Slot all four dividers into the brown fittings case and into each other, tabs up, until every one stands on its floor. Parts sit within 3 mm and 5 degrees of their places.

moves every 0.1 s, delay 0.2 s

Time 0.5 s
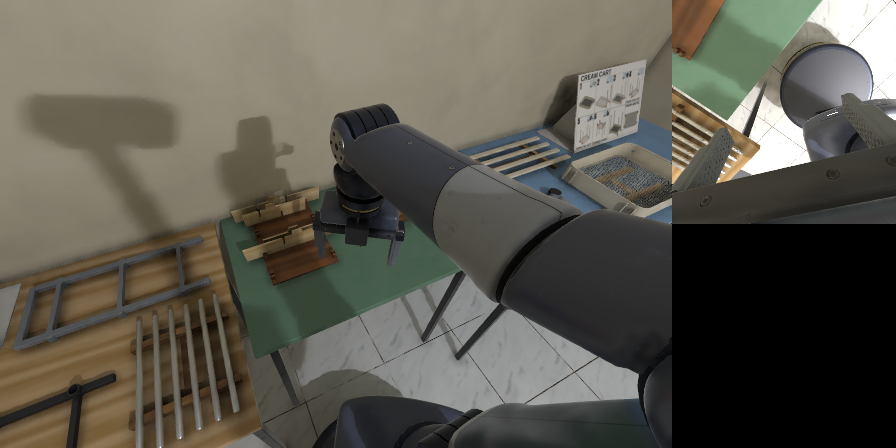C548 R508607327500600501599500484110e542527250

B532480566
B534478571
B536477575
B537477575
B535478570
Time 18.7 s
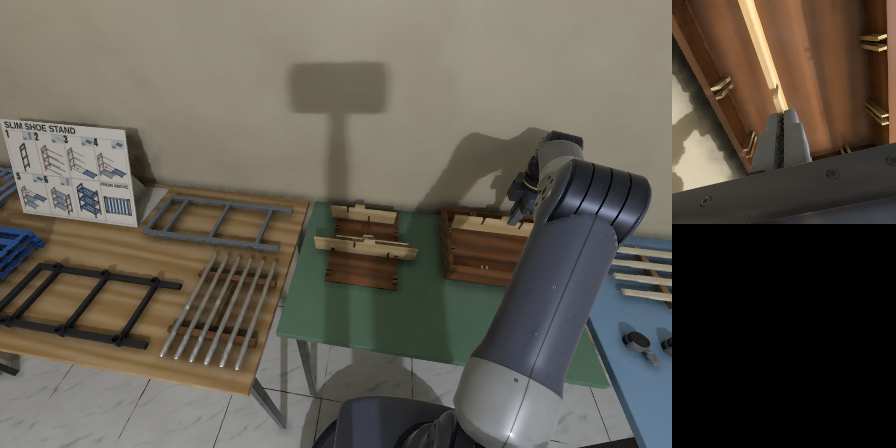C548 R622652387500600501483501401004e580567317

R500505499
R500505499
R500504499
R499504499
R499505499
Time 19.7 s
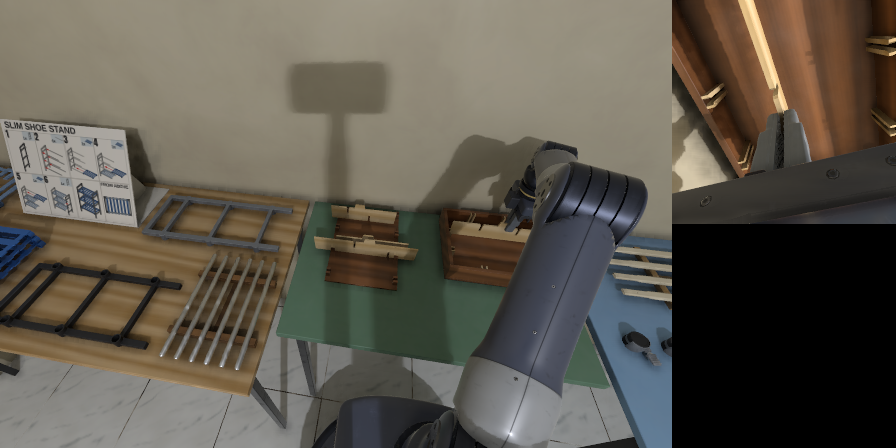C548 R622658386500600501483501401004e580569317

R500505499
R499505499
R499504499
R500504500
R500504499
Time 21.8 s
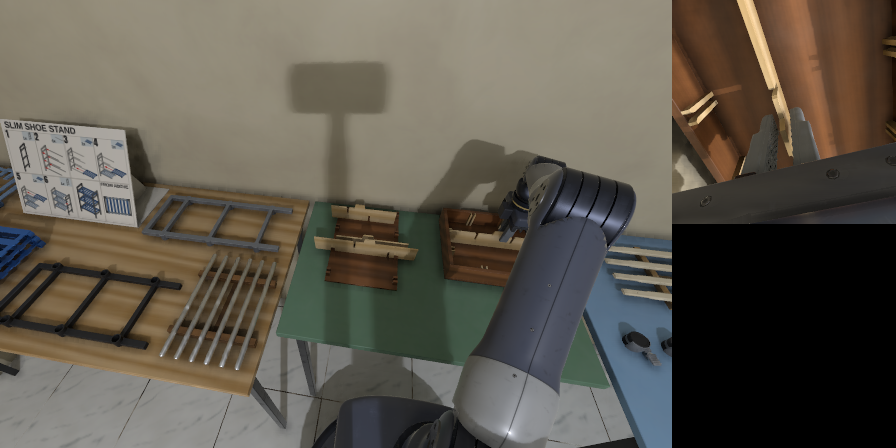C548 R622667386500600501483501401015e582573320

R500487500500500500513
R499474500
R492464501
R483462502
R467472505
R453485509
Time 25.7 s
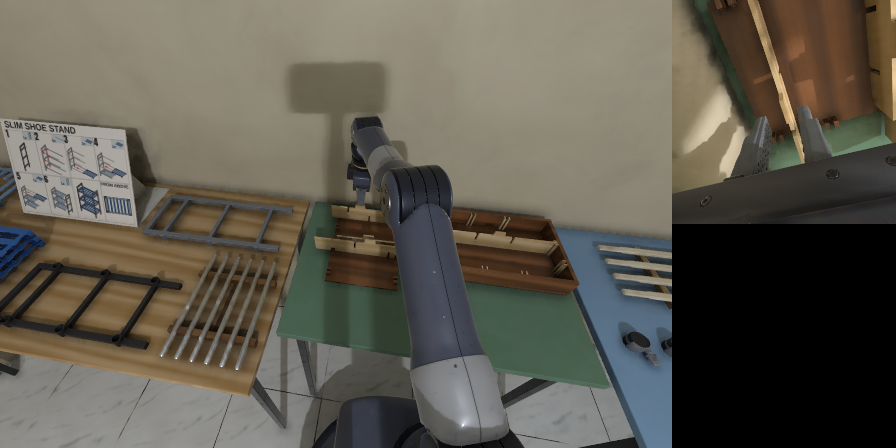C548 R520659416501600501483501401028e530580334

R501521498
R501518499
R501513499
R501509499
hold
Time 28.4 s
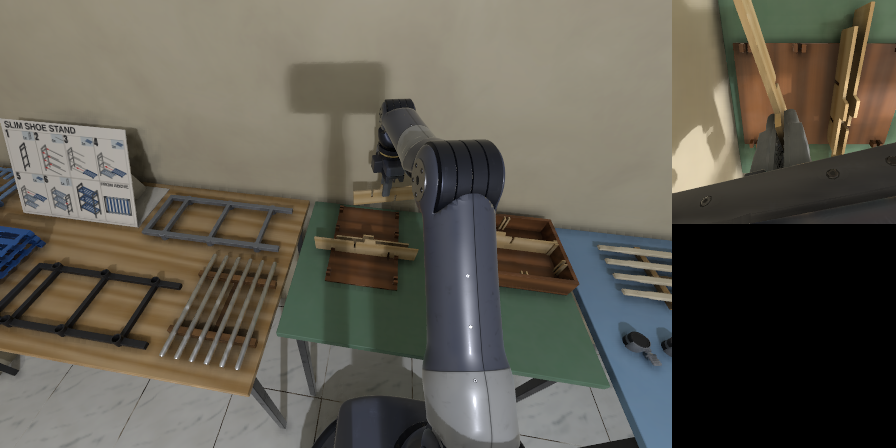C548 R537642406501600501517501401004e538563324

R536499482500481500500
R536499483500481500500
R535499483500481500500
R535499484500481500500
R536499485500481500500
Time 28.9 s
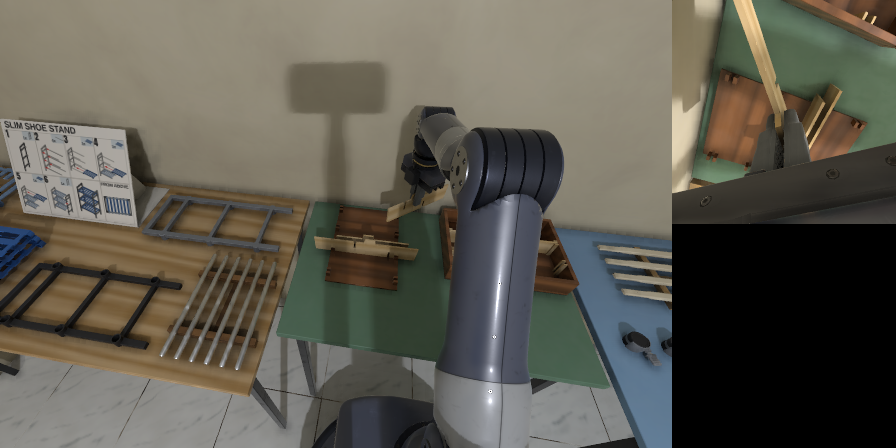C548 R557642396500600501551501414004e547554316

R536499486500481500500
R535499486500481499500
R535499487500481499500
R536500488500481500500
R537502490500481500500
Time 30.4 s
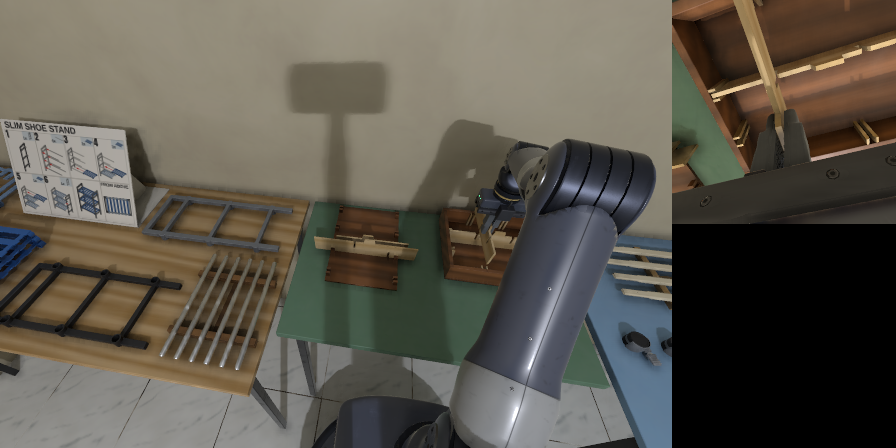C548 R604655381500600500599500483004e570557313

hold
hold
R499499499
R498499499
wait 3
R500501499
R500503499501500499500
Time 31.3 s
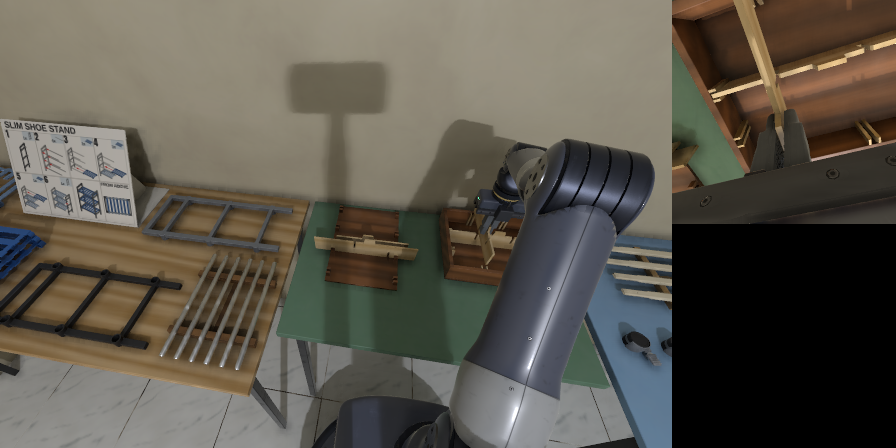C548 R603655381500600500599500483004e570557313

R501504499
R500504499
R500505499
R500505499
R500504499
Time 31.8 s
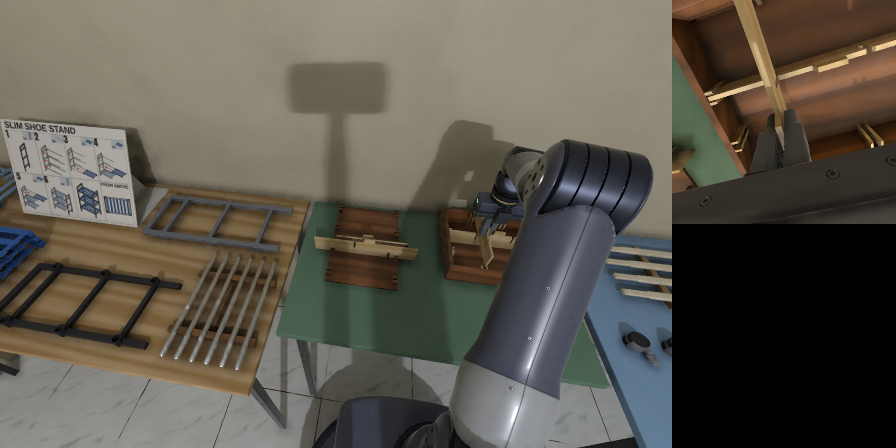C548 R603658381501600501599499483004e570558313

R500504499
R500505499
R500505499
R500504499
R500504499
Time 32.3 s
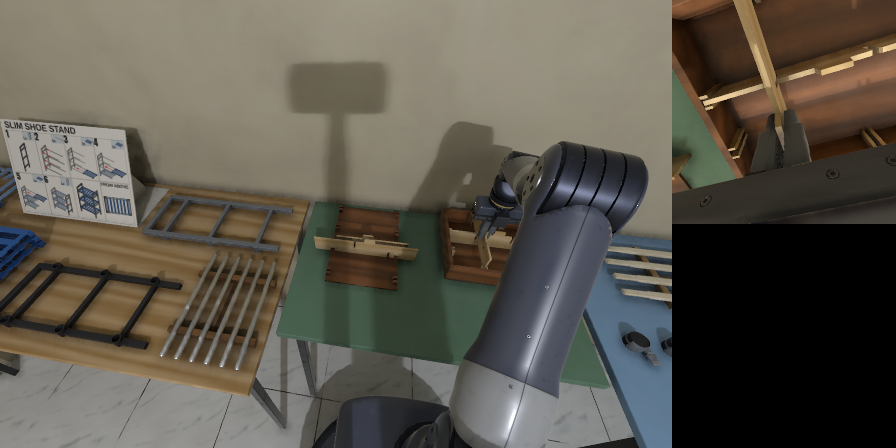C548 R603661381501600501599499483004e571559314

R500504499
R500505499
R500505499
R500505499
R500504499
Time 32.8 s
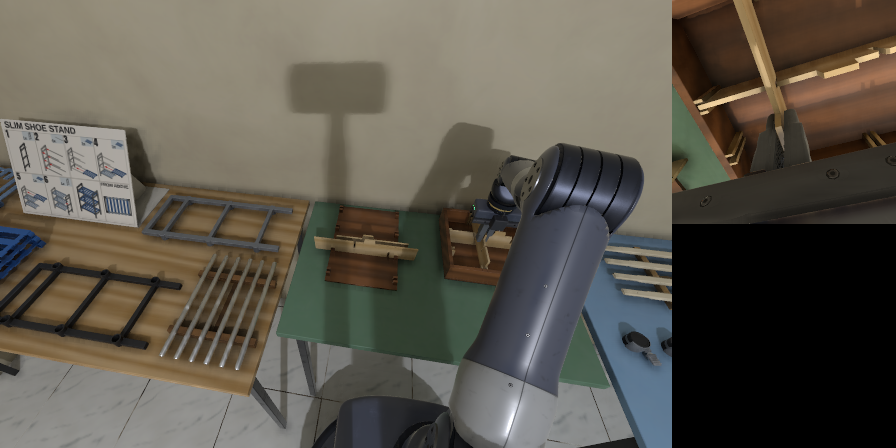C548 R603664381501600501599499483004e571560315

R500504499
R500504499
R500505499
R500505500
R500505499
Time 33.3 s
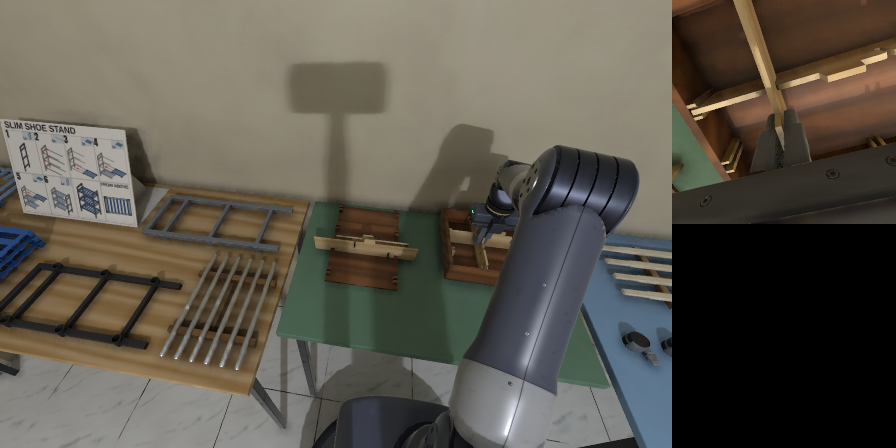C548 R603667381501600501599499483004e572561316

R500504499
R500504499
R500504499
R500505499
R500504499
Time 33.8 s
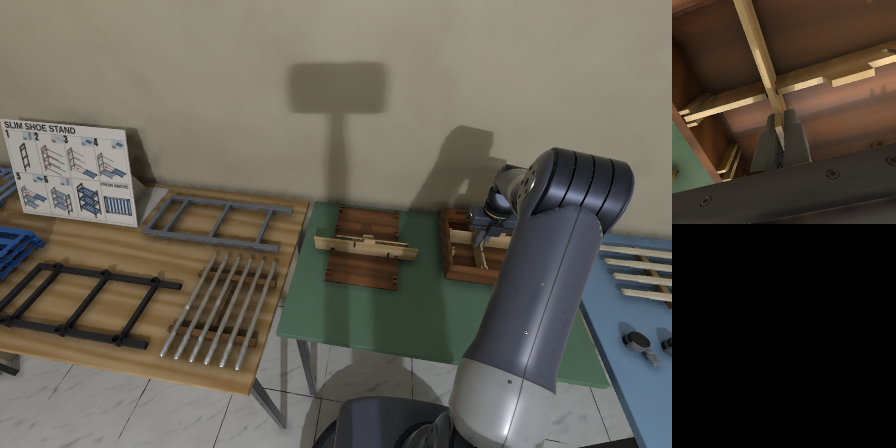C548 R603670381501600501599499483004e572563317

hold
hold
R500499499
hold
hold
hold
R500499499500500500511
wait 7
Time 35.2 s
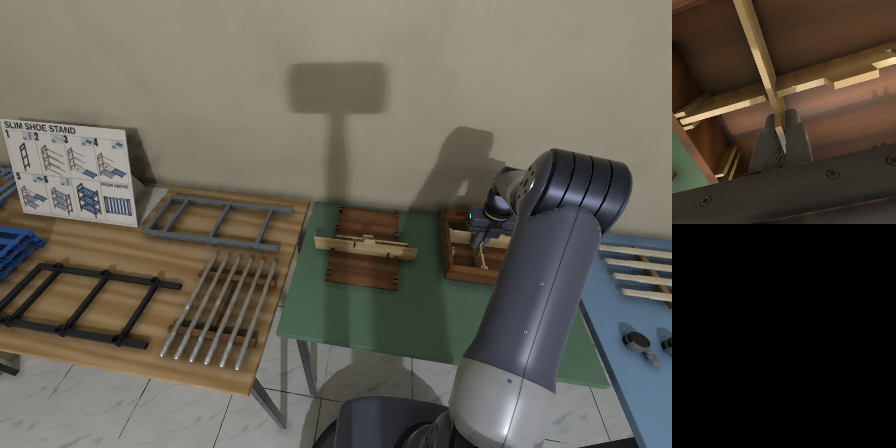C548 R603671381501600501599499483011e572564318

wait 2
R500488500500500500513
R499476500
R495467499500498500500
R489466499500496500500
R477473500500490500500
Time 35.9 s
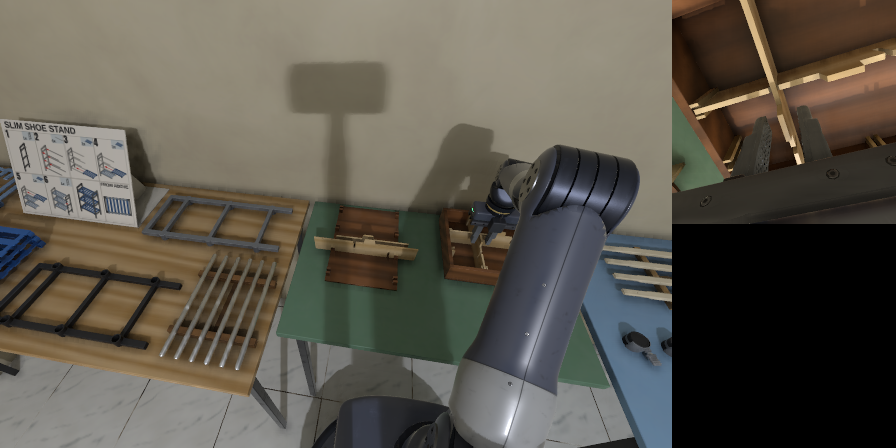C548 R603664381501600501599499484028e572561316

R466484500500485500500
R459491501500483500500
R457495500500482500500
R456498500500481501500
R456498500500481501500
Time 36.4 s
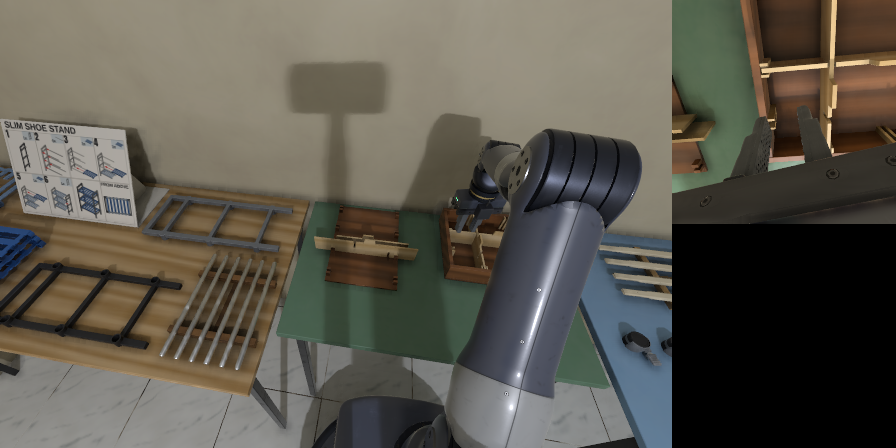C548 R586654382501600501600499508028e563553312

R455499500499481500500
R455499500500481500500
R455499501500481500500
R456499500500481500500
R457500500500482501500
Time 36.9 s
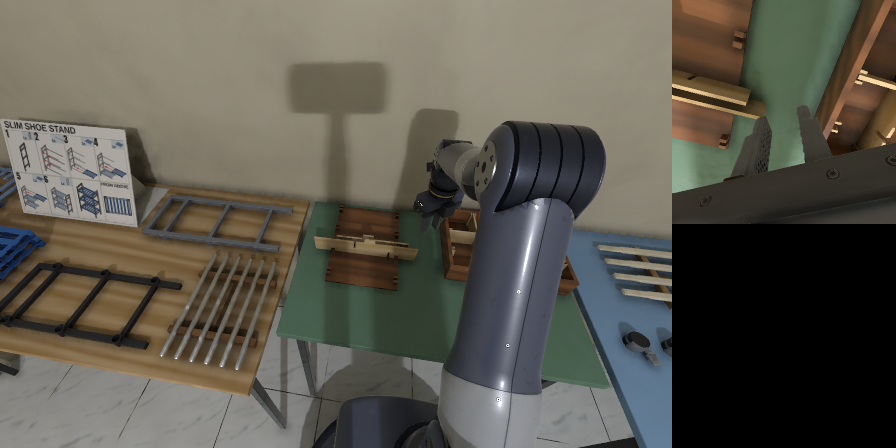C548 R562653383501600501590499543028e551550311

R457499501500482501500
R456499501500481500500
R456499500500481500500
R457500500500482500500
R456500501500481500500
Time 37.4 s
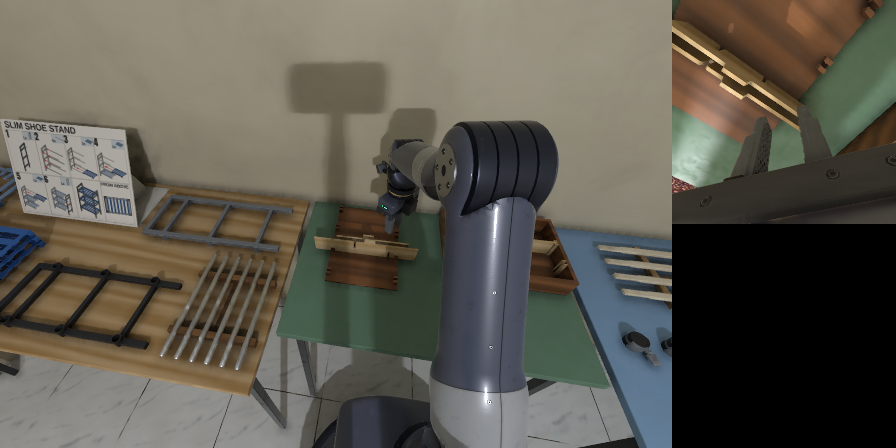C548 R537653384501600501569499572028e540549311

R457500501500481501500
R457500501500481501500
R458501501500482500500
R459504500500482500500
R465507500500485500500
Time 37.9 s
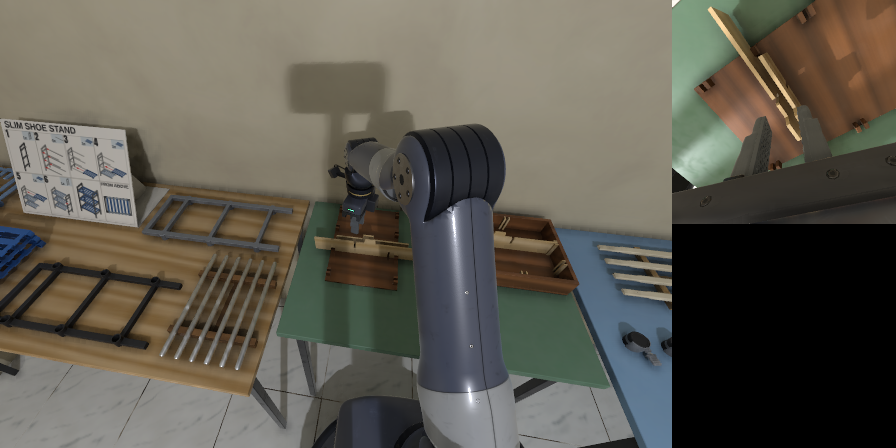C548 R513654385501600501539499592028e529552313

R471508500500488501500
R482509500500492501500
R491509499500496500500
R498505500
R500501500
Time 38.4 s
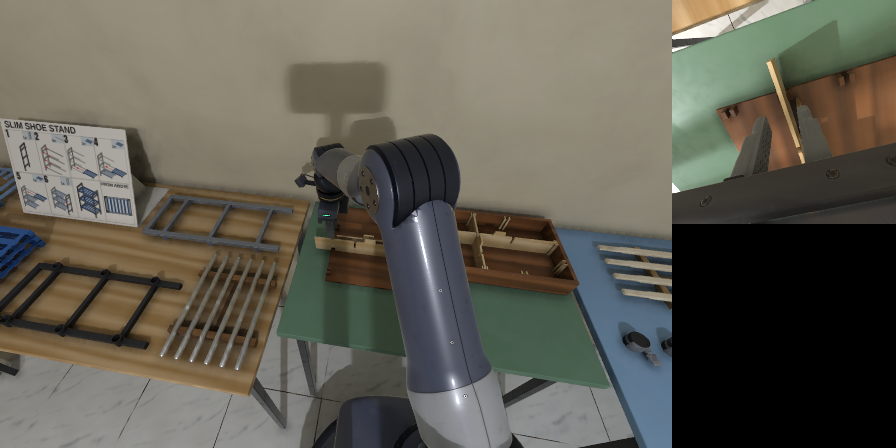C548 R497658386501600500517499599028e520557315

hold
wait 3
R502499499
R503499498
hold
R501498499
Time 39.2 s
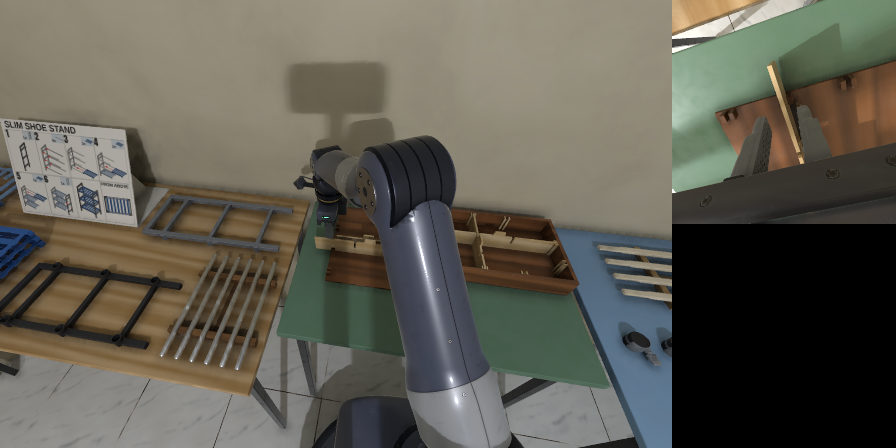C548 R497659386501600501517499599028e520558316

hold
hold
R501506499
R500513499
R500520499
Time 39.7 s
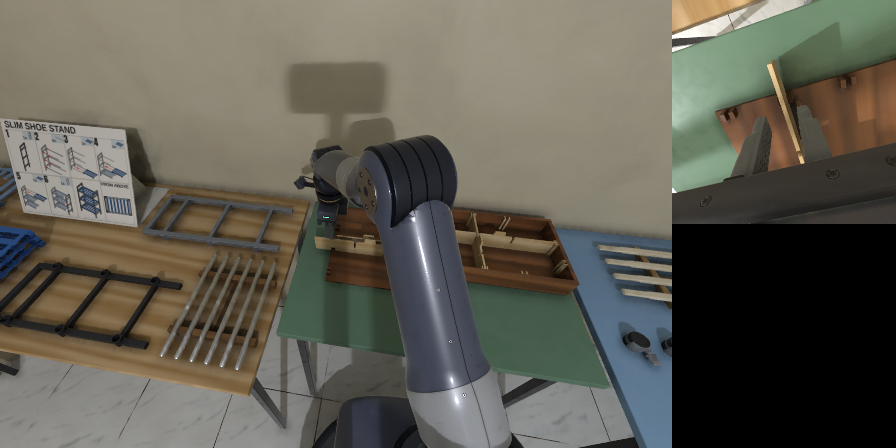C548 R497659386501600501517499599028e520557316

R501523499
R501523499
R501520499
R501514499
R501509499
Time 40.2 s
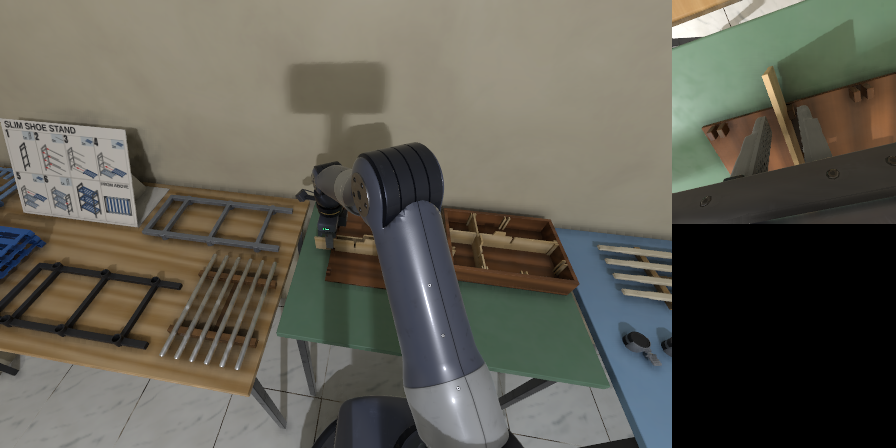C548 R497671386501600500517499599028e518562320

R501504499
hold
hold
R500499499501500501471
hold
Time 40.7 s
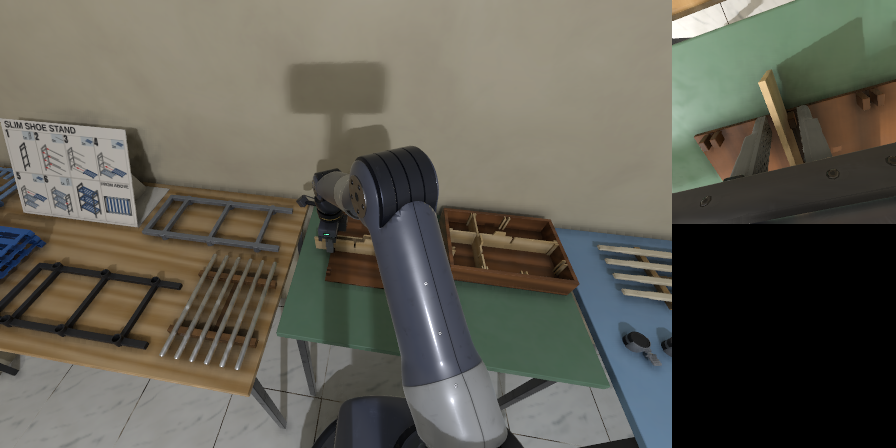C548 R497675386501600500517499599028e518564321

R501499499500500500500
hold
hold
hold
R501498499
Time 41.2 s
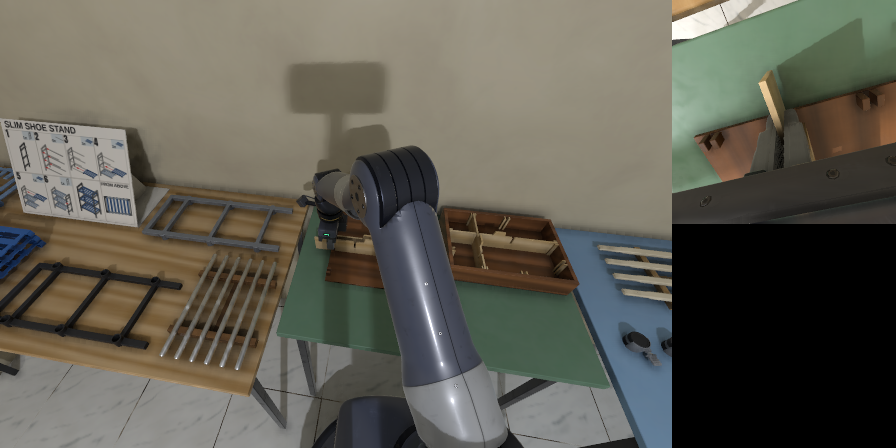C548 R497675386500600501516499599004e518564321

R501497499
R501496499
R501494499
R501493499
hold
R500497500
hold
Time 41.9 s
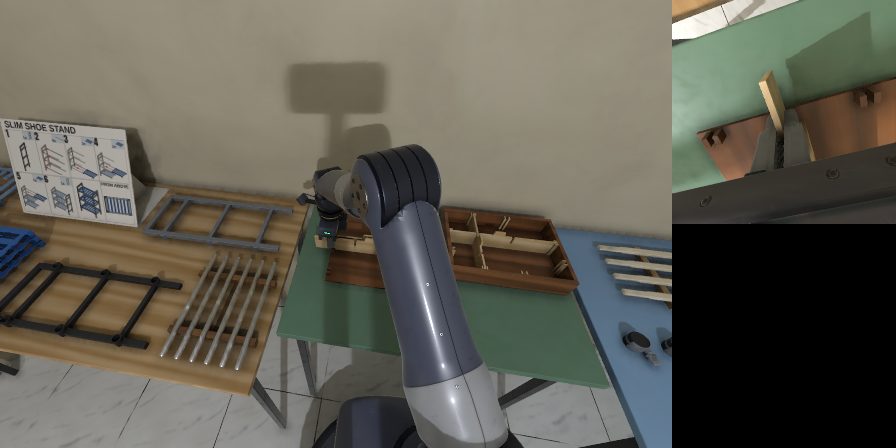C548 R497673386500600501517499599004e518563320

R501499499
R501498499
R501490499
R501479499
R501467499
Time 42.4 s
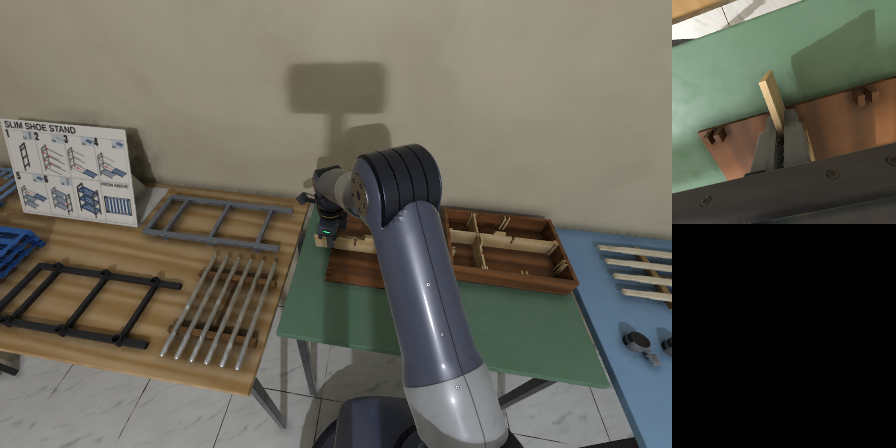C548 R497672386500600501517499599004e518563320

R501459499
R505457498500502500500
R510459497500506500500
R520471496499512500500
R530481495499517500500
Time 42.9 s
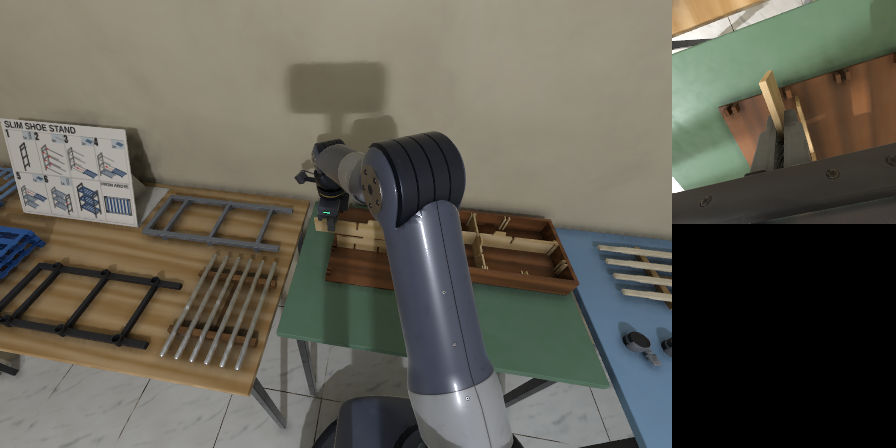C548 R498653386500600501519499598004e521555314

R539488494500523500500
R544492494500527500500
R548495493500529499500
R548498492500529499500
R548499492500529500500
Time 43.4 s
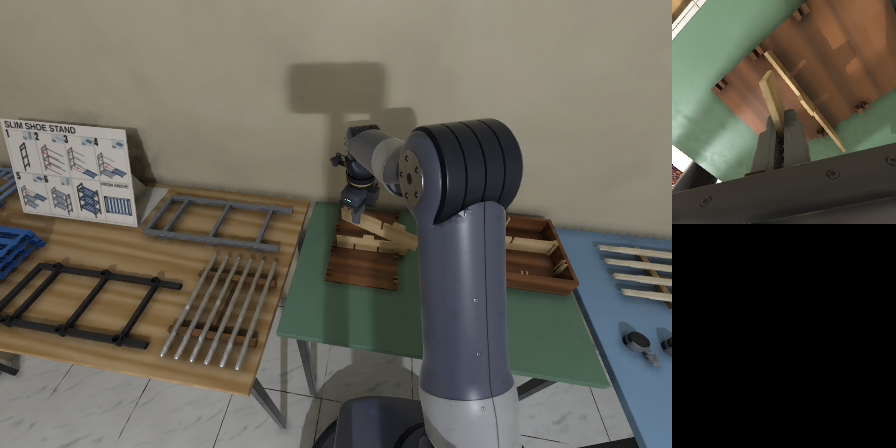C548 R517645383500600501557500582004e530548308

R548499493500529500500
R548499493499529499500
R549499493499529499500
R547499493500528500500
R547499492500528500500
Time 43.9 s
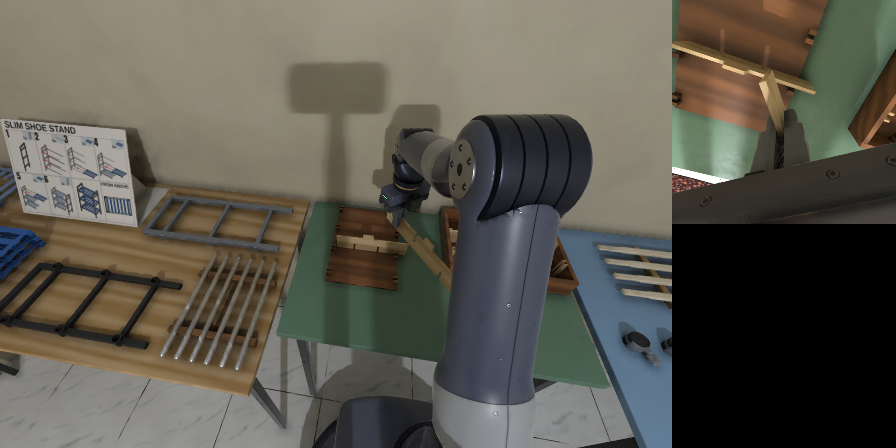C548 R544645379500600500592500539004e541544305

R547499493500529499500
R548499494500529499500
R548499493500529500500
R548499493500529500500
R547500493500529500500
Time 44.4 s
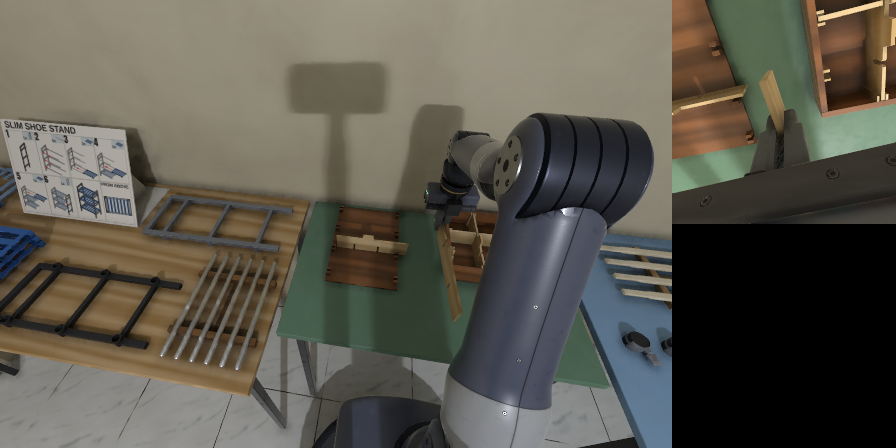C548 R570644376500600500599500485004e552544303

R546500493500528499500
R547499493500529499500
R547499493500529500500
R548500493500529500500
R547500493500528500500
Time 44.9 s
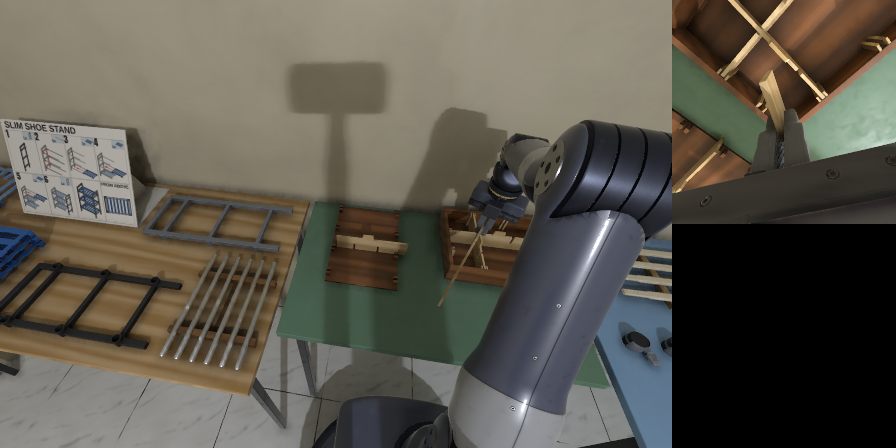C548 R596644372500600501575500434004e563546303

R547499494500528499500
R548500494500529499500
R546503493500529500500
R547506493500529500500
R543511494500526499500
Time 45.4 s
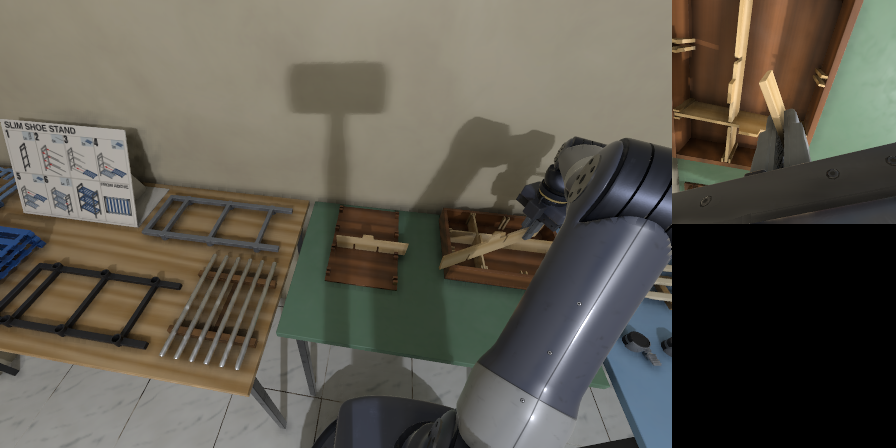C548 R622645368500600501529501404004e576552304

R538516494500523499500
R528520496500517500500
R517522498501511500500
R509520498501506499500
R503514498
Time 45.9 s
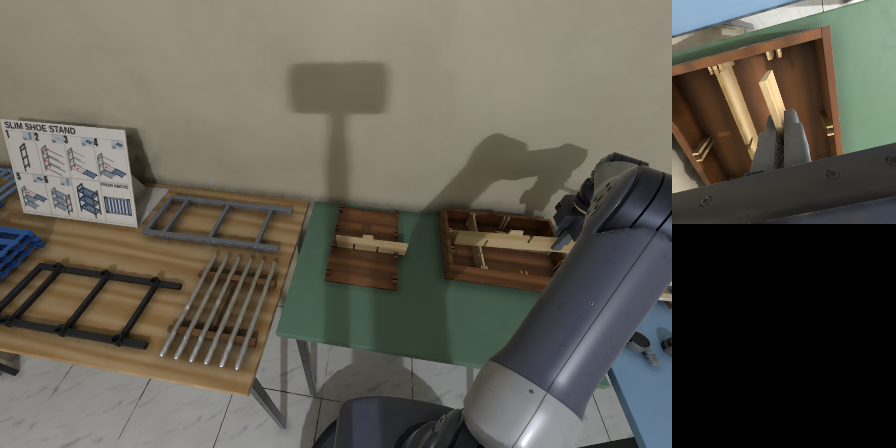C548 R642654366500600500487500401004e589562306

R500507499
R499501500500500500500
hold
hold
hold
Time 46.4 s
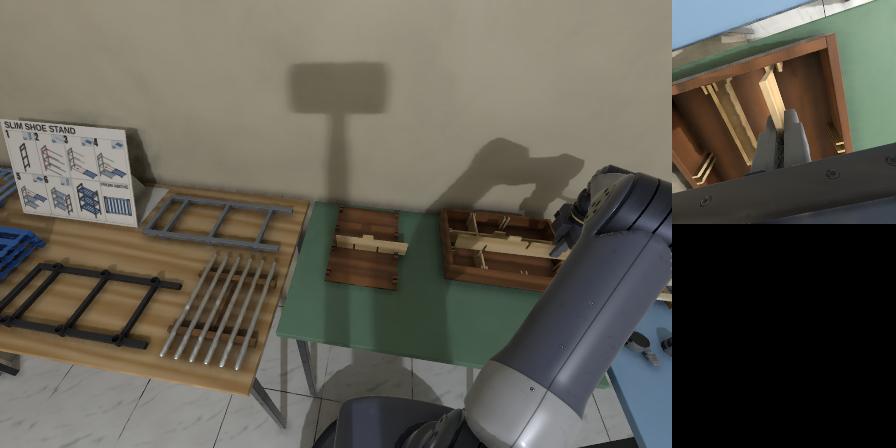C548 R644659365501600501484501401004e591566307

hold
hold
R498499499
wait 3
R500500499
R500502498
R500503498
R500504498
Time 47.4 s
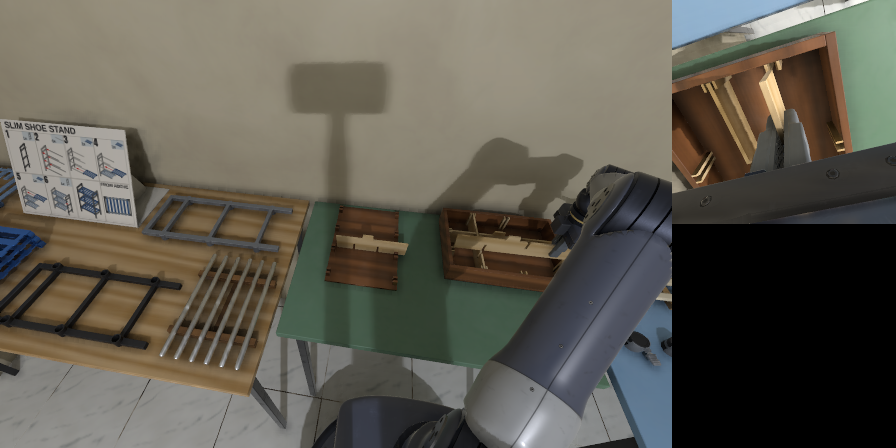C548 R643659365501600501484501401004e591566307

R500505499
R500505499
R499504499
R499505499
R499505499
